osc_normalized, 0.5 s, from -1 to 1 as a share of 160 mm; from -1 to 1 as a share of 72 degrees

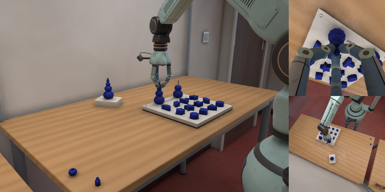R 544 -165 111, 0 0 -100, 5 -100 0, 8, tips 0 -12 145, 10 6 146, -11 3 146. Base. Camera -130 612 365, 67 -68 -29, -71 -70 0

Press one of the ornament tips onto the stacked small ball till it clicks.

[-0.001, 0.005, 0.007, 0.000, 0.000, 0.000, 0.37, 0.000, -0.116, 0.012, 0.105, 0.058, 0.011, -0.121, 0.082, 0.011, 0.000, 0.000, 0.000]
